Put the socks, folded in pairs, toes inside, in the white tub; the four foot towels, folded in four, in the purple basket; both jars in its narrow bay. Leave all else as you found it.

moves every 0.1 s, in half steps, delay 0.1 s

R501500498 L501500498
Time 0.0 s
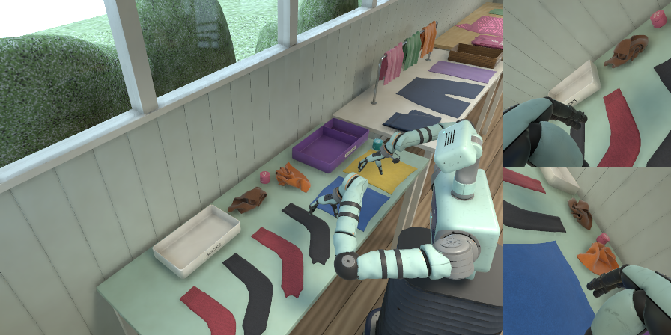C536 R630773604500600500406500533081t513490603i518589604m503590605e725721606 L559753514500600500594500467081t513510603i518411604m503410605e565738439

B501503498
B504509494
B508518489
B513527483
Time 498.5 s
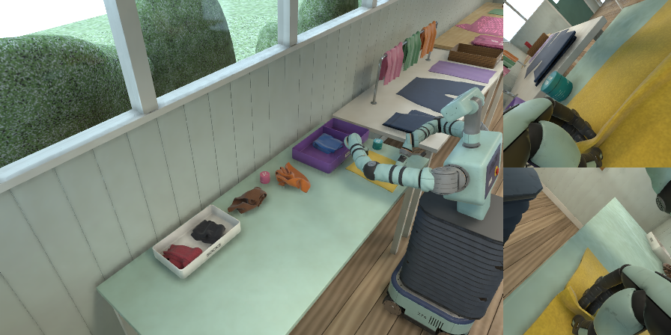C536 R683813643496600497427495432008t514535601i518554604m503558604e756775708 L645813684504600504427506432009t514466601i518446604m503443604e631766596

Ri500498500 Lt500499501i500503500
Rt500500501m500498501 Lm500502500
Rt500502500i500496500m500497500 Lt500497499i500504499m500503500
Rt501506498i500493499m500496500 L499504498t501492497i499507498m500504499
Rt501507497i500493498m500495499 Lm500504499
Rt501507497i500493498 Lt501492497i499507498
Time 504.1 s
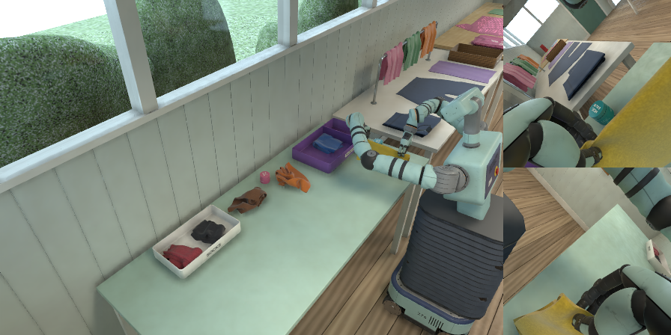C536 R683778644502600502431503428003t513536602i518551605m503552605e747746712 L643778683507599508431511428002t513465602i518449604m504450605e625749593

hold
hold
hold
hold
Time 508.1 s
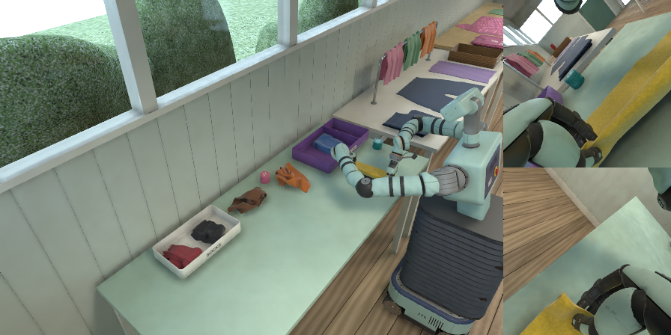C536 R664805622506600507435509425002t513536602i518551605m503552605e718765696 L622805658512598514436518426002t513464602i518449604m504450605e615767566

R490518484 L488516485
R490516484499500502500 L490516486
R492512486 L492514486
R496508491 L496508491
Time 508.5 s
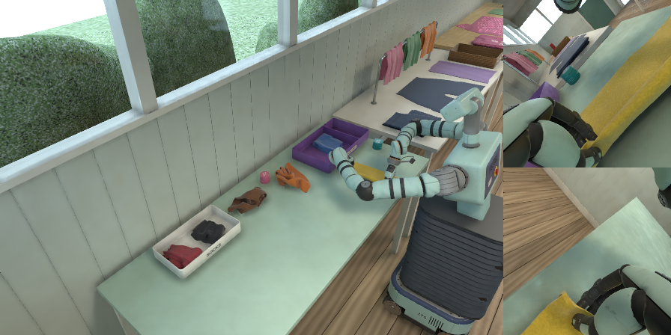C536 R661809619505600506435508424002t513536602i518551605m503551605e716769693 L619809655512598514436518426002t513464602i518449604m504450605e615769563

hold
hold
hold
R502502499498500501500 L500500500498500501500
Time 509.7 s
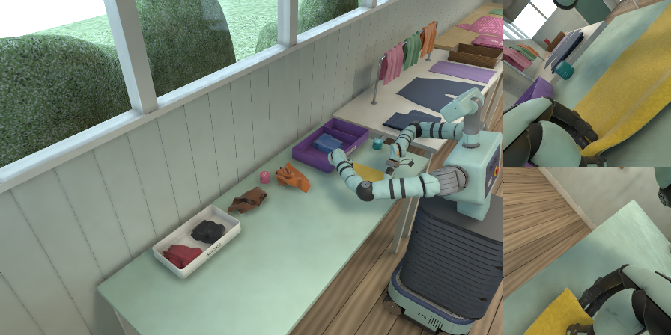C536 R659811617503600504435505424021t512522604i518556605m503556605e715771692 L617810653509599510435513425021t513477605i518444606m504444606e615769563

R496500491497500503500t500499500i500502500m500502500 L495502489497500503500t500501500i500499500m500499500
R496500491t500493500i500507500m500508500 L496500491t500506500i500494500m500494500
R497500495499500502500t500498500i500502500m500502500 L497498495498500501500t500501500i500499500m500498500
R499494496497500503500t500493500i500507500m500507500 L499494496t500506500i500494500m500494500
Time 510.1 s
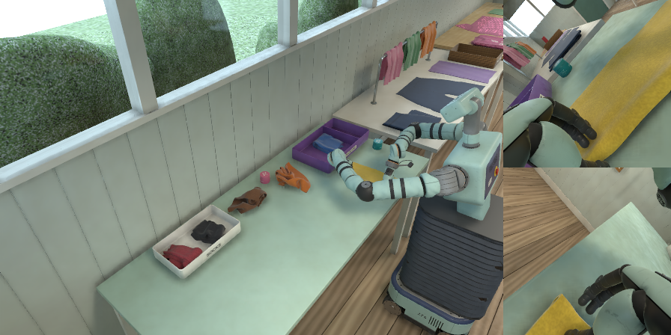C536 R658811615502600502435503424032t512517604i518561605m503562605e715772690 L615811651507599508435511425029t513481605i518440606m504440606e615768562

R501486498t500498500i500502500m500502500 L501486498499500502500t500501500i500499500m500499500
R502476499499500502500t500494500i500506500m500506500 L502474499t500506500i500494500m500494500
R502466499497500503500t500498500i500502500m500502500 L502466499t500501500i500499500m500499500
R502458499t501495500i500505500m500504500 L502458499498500501500t500506500i500494500m500494500
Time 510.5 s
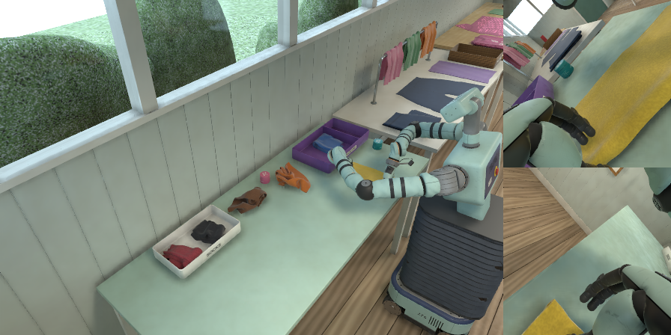C536 R657806614500600500435500424041t512513604i518566605m503567605e714771691 L615806651506600507435510425037t512485605i518436606m504436606e614766562

R502456499498500501500 L502456499t500505500i500495500
R502472499 L502472499
Rt500499500
hold
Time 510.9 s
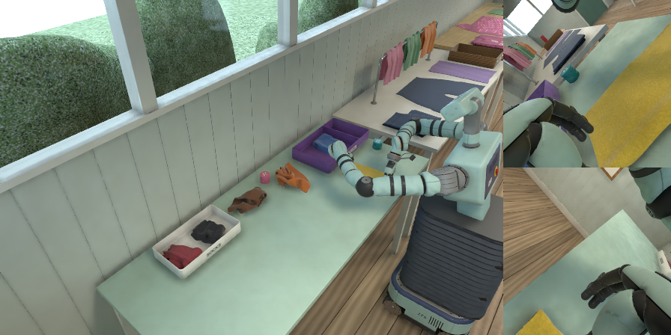C536 R657799614499600499435499424048t513509604i518570605m503569605e714766692 L615799650506600507435509425047t512490605i518431606m503431606e613761562

hold
R516488523496514501500t500499500m500501500 L497486490499486498500t500502500i500499500m500498500
R531474548494526500500i500501500m500502500e548492541 L495472481497474497500i500498500
R537470554494530500500t500499500e555490544 L497470480497470497500
R535474553494530500500t500498500i500502500m500502500 L497472480497470497500t500502500m500498500
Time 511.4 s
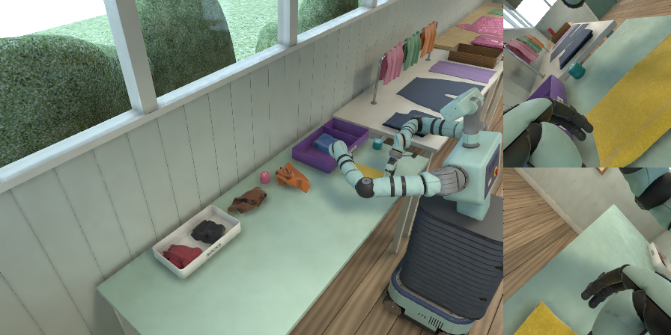C536 R660796620499600496428497431049t513508604i518570605m503570605e719765697 L614796648507600506443509418049t512492605i518430606m503430606e612759558

R530476552494530500500 L499476480497470495500
R527478549494530500500 L502478483498472494500i500499500e498474468
R524480545494528500500 L504480484498472494500
R521484542496528499500t500499500m500501500 L506482484498472494500i500499500
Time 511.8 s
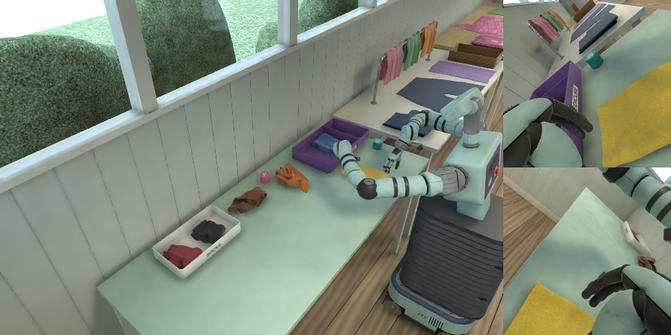C536 R667791631497600491413493450052t513507604i518572605m503572605e731761705 L614791644509599506464509407052t512493605i518429606m503428606e611754550

R516488537496530499500 L506486484499472496500
R511490534494530500500 L509490485499470496500
R505492528494528500500 L511492487500472494500
R499494521496528499500 L513494486500472494500
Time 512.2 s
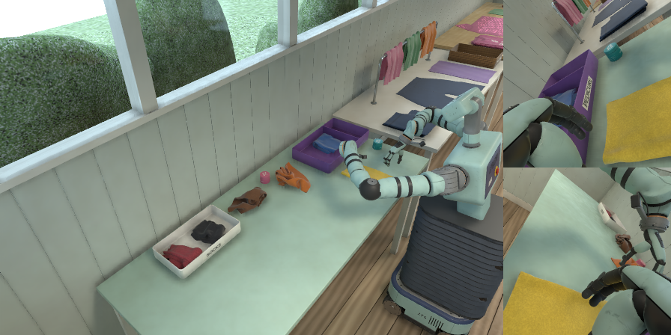C536 R671787640495599488404492472053t513506604i518572605m503573605e741758709 L615788641511599507486509401053t512493605i518428606m503428606e611749543

R494498516498528499500 L513498486499472496500
R491500515496528501500 L515500488499472496500
R491502515496528501500 L520502491501472496500
R491504513496528499500 L523502492501472496500
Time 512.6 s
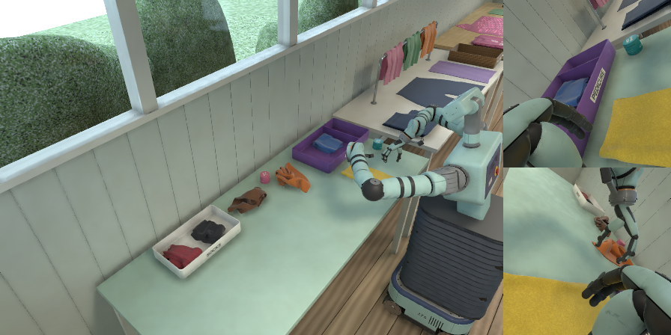C536 R669787644492599485401491493054t513506604i518572605m503573605e742757710 L618787639513599510509509401053t512493605i518428606m503428606e612746538

R489504513496528501500 L527502491501472496500
R489506513496528501500 L529506490501472496500
R487506514496528501500 L531508494501472496500
R488508516496528501500 L534508495501472496500
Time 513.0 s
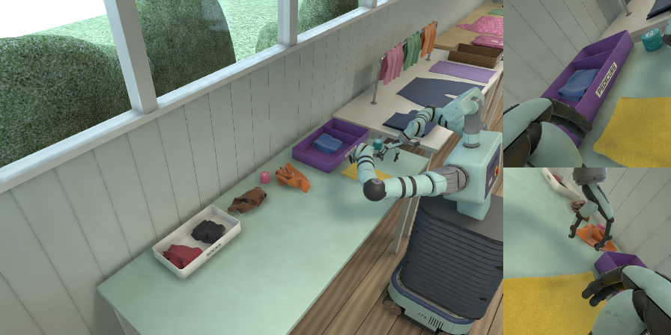C536 R666788648489598484402491516054t513506604i518572605m503573605e740757709 L623788637513598514530509405053t512493605i518428606m503428606e612744536

R486510516496528501500 L538510494501474496500
R486512516497526503500 L540512496503474495500
R485514514499526502500 L541514498503472495500
R485516514498528501500 L545518499501472496500
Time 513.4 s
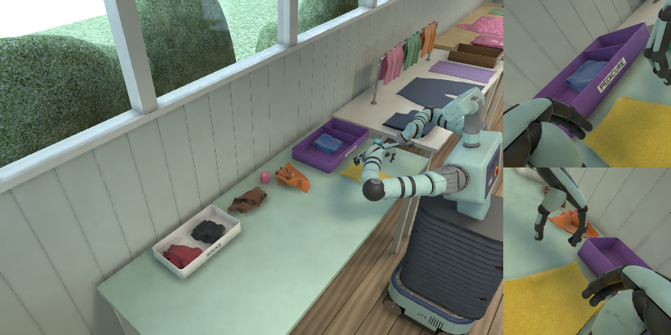C536 R663790651484597483407491536054t513506604i518572605m503573605e738758708 L631790636513597518550509414053t512493605i518428606m503428606e612745538

R484518517497528503500 L547520498501472496500
R483520515497524503500 L543518499503474497500
R490512509499514502500 L529512501e497506528
R499504502 L510504499500496500500e499498513
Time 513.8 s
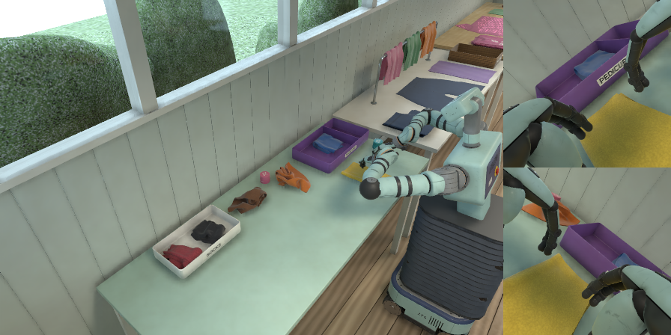C536 R658794655480597484417492555054t513506604i518572605m503573605e734760707 L640794636512597523567509426053t512493605i518428606m503428606e611750545

hold
hold
hold
L502500499
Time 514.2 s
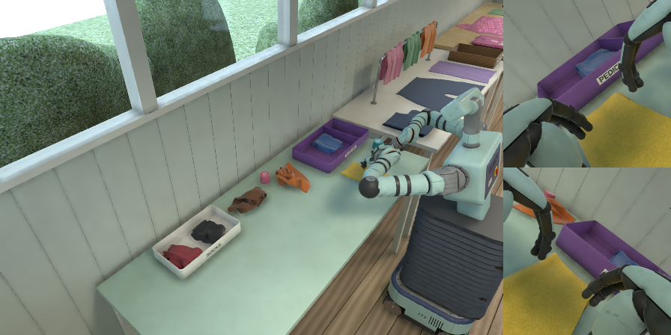C536 R658794655479597485418491556054t513506604i518572605m503573605e734761707 L641794636511597523568509428053t512493605i518428606m503428606e611750547

R499512496 L500512500
R492534494 L496534499
R490546492500502500500 L491546498
R490546492 L491546498
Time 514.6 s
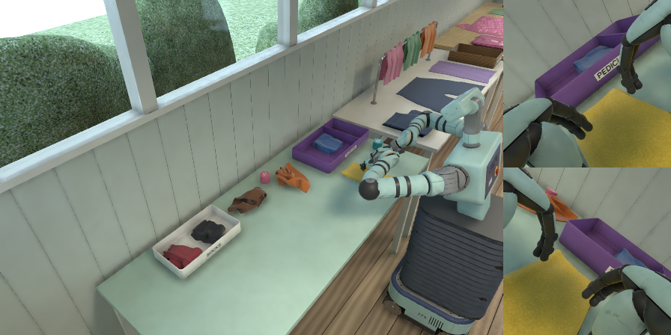C536 R657799655479597485418491556054t513506604i518572605m503573605e733764706 L641799636512597523568509428053t512493605i518428606m503428606e611752547

R492540494 L495540497
R495532495 L498534499
R499528496 L500528500
R502524499 L500522500
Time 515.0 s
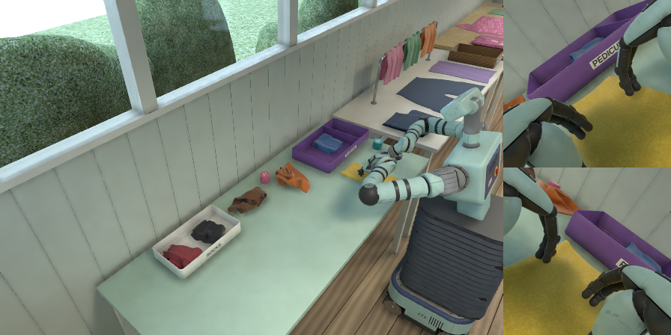C536 R655808654479597485418491557054t513506604i518572605m503573605e732770703 L639808636512597523568509428053t512493605i518428606m503428606e612758545

R502518499 L501518498
R502516499 L501516498
R502512499 L502514499
R500510500 L502512499t500501500
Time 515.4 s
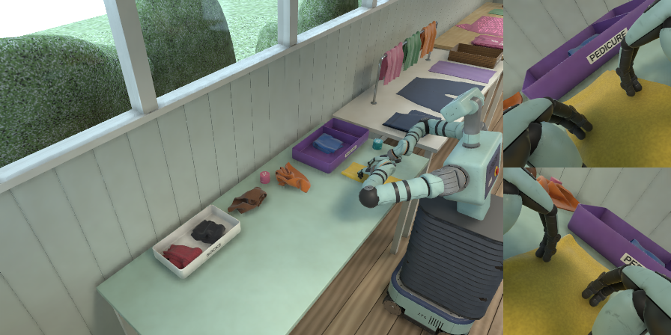C536 R655811654479597485418491557054t513506604i518572605m503573605e733773703 L639811636512597523568509428053t513493605i518428606m503428606e612761545

R500510500 L502510499t500502500
Lm500499500
L502510499t499503500m500499499
hold
Lt499504500
Rt499504500i500497500m500499500 Lt499500500i500499500
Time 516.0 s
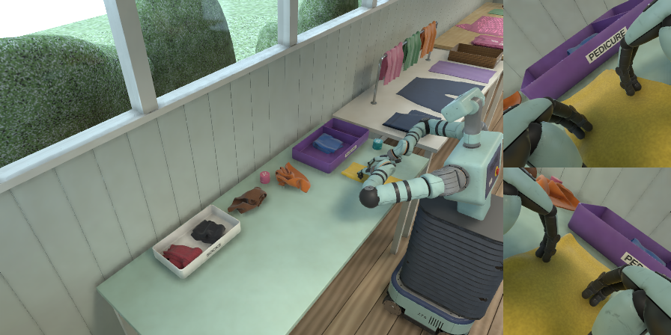C536 R655812654479597485418492557054t513506604i518572605m503573605e733773703 L639811636512597522568508427052t513492604i518428606m503428605e612762545

Rt500512500i499492500m500496500 Lt500492500i500504500m500503500
R499508498t500519498i499488499m500494499 Lt500485499i500509500m500505500
Rt501521498i499488499m500493499 Lt501480497i499513499m500508500
Rt500519497i500489499m500492499 Lt501480496i499511498m500508499
Rt499509499i500494500m500493500 Lt500487497i500508498m500509499
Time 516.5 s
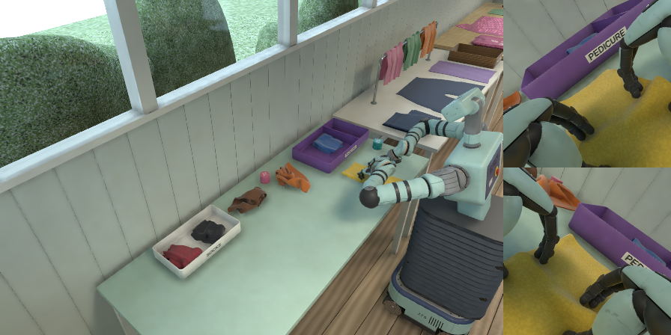C536 R655812653479597485418492557037t514516604i517563605m503569605e733774703 L639812636512597522568508427041t514485604i518433606m504430605e612762545

Rt499501500i500498500m500494500 Lt499496500i500504499m500507500
Rt499498501m500495500 Lt499502501i500501500
Rt499497501m500496500 Lt499503502
Rt499496501i500501500 Lt499504501i500499500
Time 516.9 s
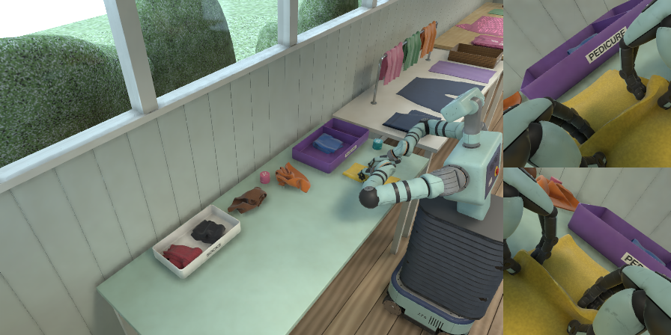C536 R655812654479597485418491557020t514527603i517557604m504562605e733774703 L639812636511597523568509428021t514473603i517441604m504437605e613762545

Rt499494502i501502501m500499501 Lt499506502i500498501m500502501
Rt498490502i501506501m500501501 Lt498510502i500496501m500500501
Rt498488502i500507501m500502501 Lt498512502i500495501m500498500
Rt498488501 Lt498512501
Rt498488501i500503500m500502500 Lt498512501
R502508499t498488501 Lt498512501
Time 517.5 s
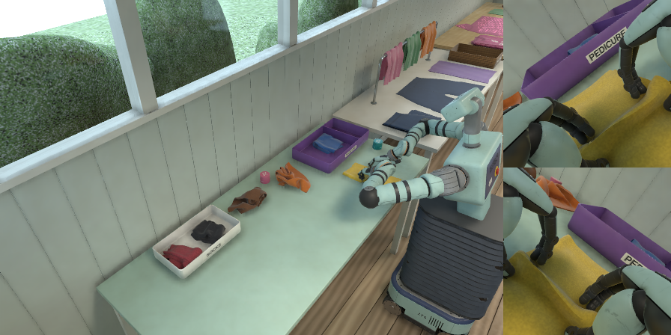C536 R655812654479597485418491557029t514521604i518563605m504563605e733774703 L639812636511597523568509428029t514478604i517437605m504436605e613762545

Rt498489501m499502500 Lt498512501m499498501
Rt498495500i500498500m499499500 Lt498505501i500502500m500501501
Rt499504500i500496500 Lt499497500i500503500m500501500
Rt500512498i500492499m500496500 Lt500489498i500508499m500503499
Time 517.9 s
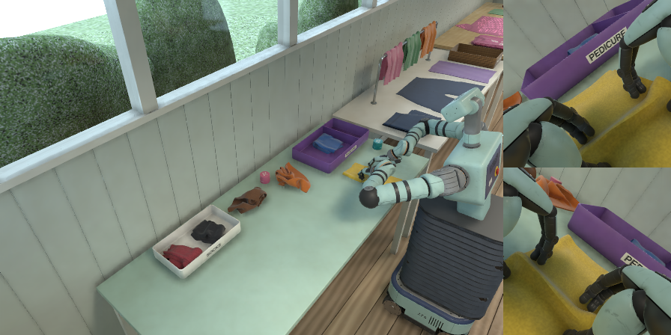C536 R655812654479597485418491557033t514518604i518563605m503564605e733774703 L639812636512597523568509428033t514483604i517437605m504436605e613762545

Rt501519496i500489498m500494499 Lt500482496i500511498m500506499
Ri500490498m500493499 Lt500483496i500510498m500506499
Rt500513496i499492498m500493498 Lt500487496i500508498m500506499
Rt499505499i500496499m500494499 Lt500491498i500507498m500506499
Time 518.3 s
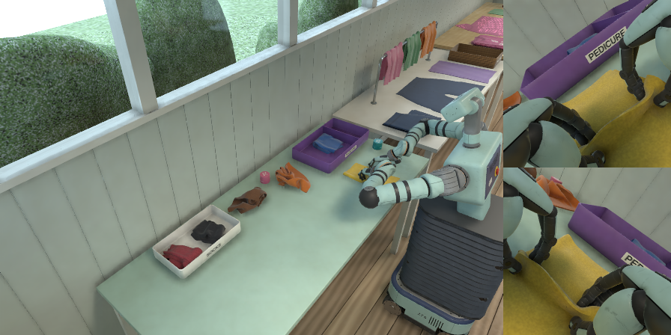C536 R655812654479597485418491557013t515531602i518554604m503561604e733774703 L639812636512597523568509428016t514470602i517444604m504439604e613762545

Rt499507498i500494499m500493499 Lt501492498i500508498m500506499
Rt500508497 Lt501492497m500506499
Rt500509497i499493498m500493499 Lt501491497i499509498m500506499
Rt500510497i499493498m500493499
Ri499492498m500493499 Lt501490497m499506499
Rt500510496m500493498 Li500509497
Rt500511496i500491497m500492498 Lm500506499
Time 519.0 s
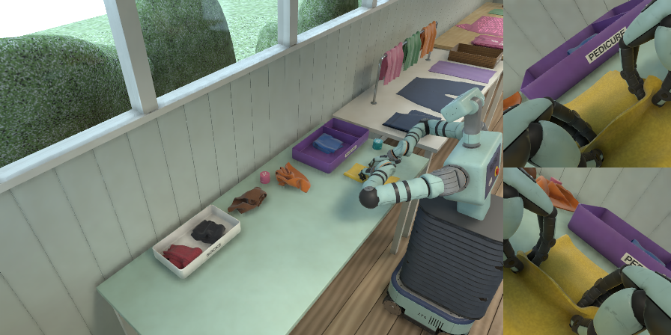C536 R655812654478597485418490557009t515533602i517552605m504557605e733774703 L639812636511597523568509428010t513467602i518447604m503443604e613762545

Lt501489496i500510497m500506499
hold
Rm500492498 L501508498m500506498
hold
Li499510497
R502508499i500491497
Lm500506499
Rt500512495 Lt501488496
hold
Lm500507498
R504504499 L502504499t501488495
R502498499 L502498499i499511497
R502490499 L501490498
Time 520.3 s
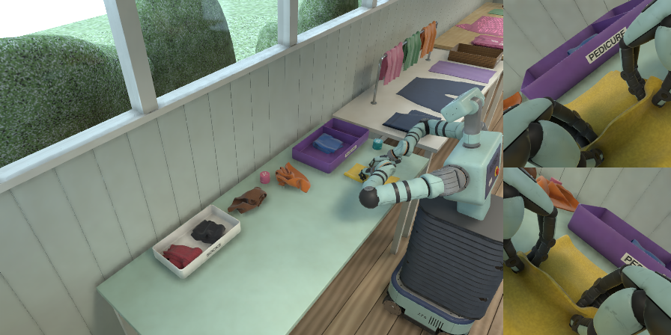C536 R655812654479597485418491557007t515533602i518552604m504555605e733774703 L639812636511597523568509428008t513467603i518448605m504445605e613762545

R502482499 L501482498
R502476499i499490497 L500476500t502487495i500510496m500507498e496476501
R502474499 L500472500
R500470500m500495499 L500470500
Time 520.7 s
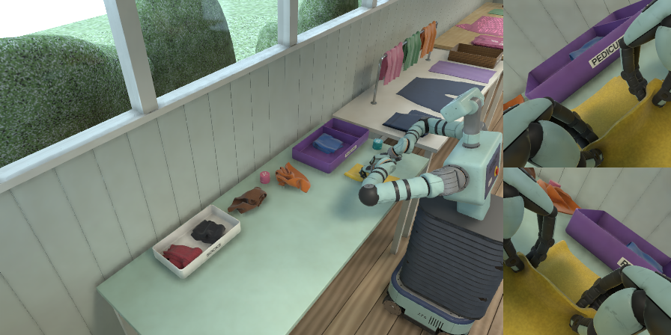C536 R655808654479597485418491557006t515533602i518552605m503553604e733772703 L639808636512597523568509428007t513467603i517449605m504446605e612759545

R499466502 L499466502
R500460506502500501500t500513495 L499460504502500501500
R498456509 L498456509
R497450511503500503500i499490496m500495498 L495452512503500503500
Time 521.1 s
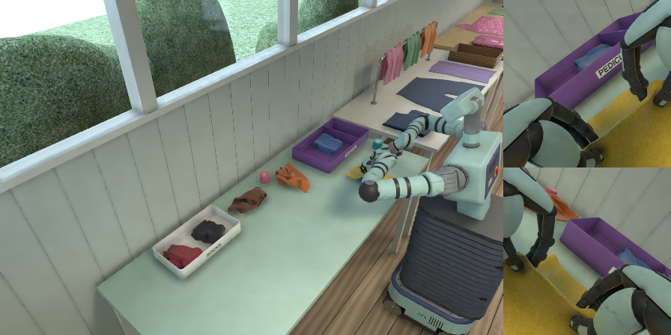C536 R654799655478597486418490557006t515533603i518551605m503552605e732767704 L639799637511597524568510428007t513467603i518449605m504446605e611754546

R495448514503500505500 L493448512503500503500
R494446516503500505500i500489496 L493446514505500503500
R494446518503500505500e504460509 L494444516505500505500
R494448518 L494448516503500505500
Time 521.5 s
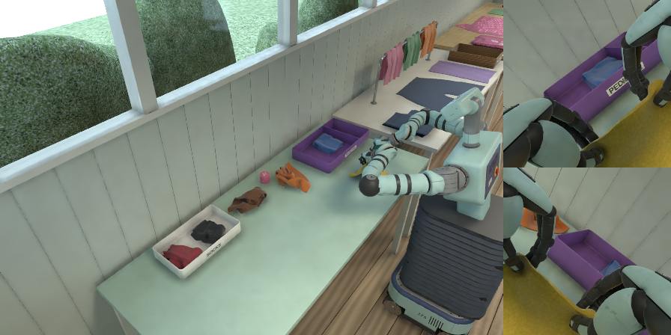C536 R653789658475596488419486556006t515533603i517551605m503552605e731759706 L637789640509596526568513428006t513467603i518449605m504446605e611747547

R494452518503500503500m501495498 L492452519503500505500
R493456520503500505500t499514495 L492454519505500505500
R491458521503500505500 L492458519505500503500
R491460521503500505500 L489460521505500503500
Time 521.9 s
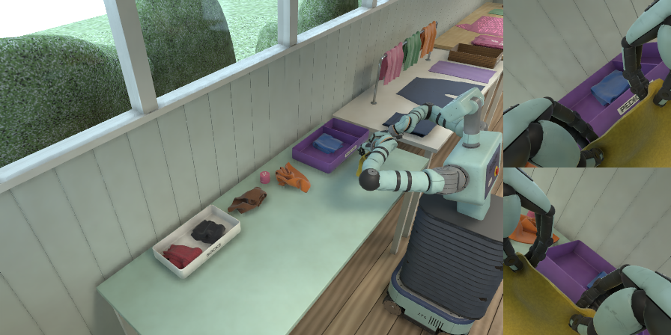C536 R650776663472595490419482556005t516534603i518551605m504552605e733752707 L635776645505595529568518429006t513466603i518449605m504446605e611742550

R490462525503500505500 L488462524505500503500
R489464528503500503500m500494498 L490464525503500503500
R489464528503500505500 L489464528503500505500
R487464530503500505500 L487464530505500505500e503484520
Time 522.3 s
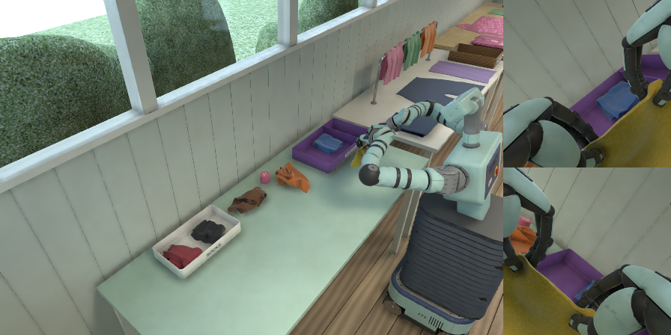C536 R648768669469595492420478555005t516534603i518552605m504552605e734748708 L632768651503595532567521429006t513466603i518449605m504446605e612739553

R486466533503500505500t499514494 L485466531505500505500
R486468533503500505500i499488496 L484468533505500505500
R484470533503500505500 L484470533505500505500
R489476528503500505500 L488478526
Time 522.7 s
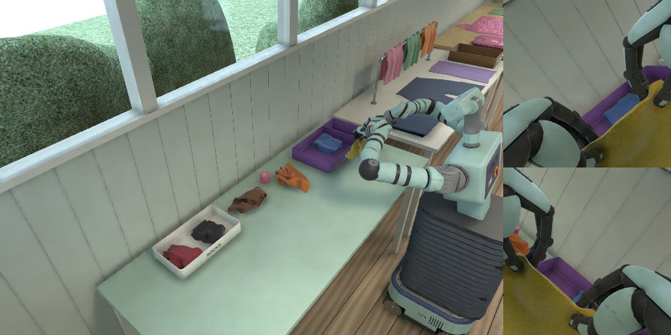C536 R644760676466594494420474555005t516534603i518552605m503552605e736745709 L628760659500594535566526430006t513466603i518449605m504446605e612736558

L495488512
hold
R501500498
hold
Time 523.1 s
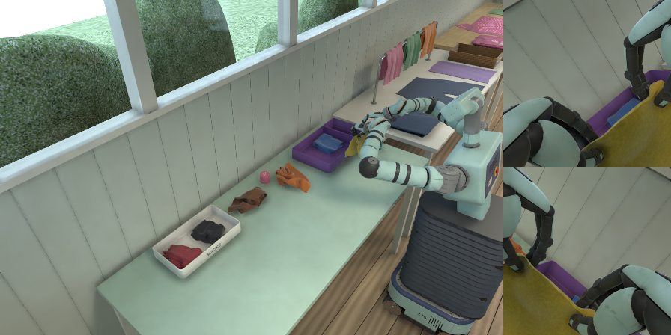C536 R643758679464593495421472554005t516534603i518551605m503552605e736745709 L627758661500593536566527430006t513466603i518449605m504446605e613735561

hold
hold
hold
hold
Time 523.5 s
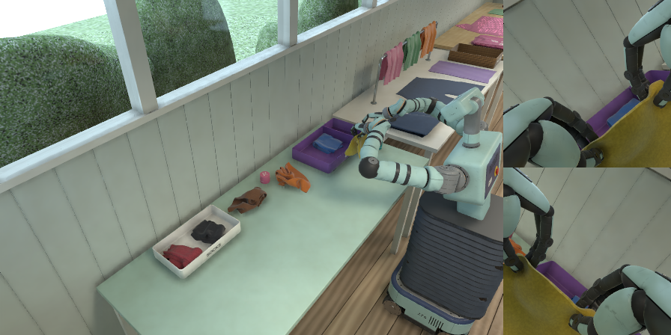C536 R643758679464593495421472554005t516534603i518551605m503552605e736745709 L627758661500593536566527430006t513466603i518449605m504446605e613735561

hold
B502498500
B503497500
hold
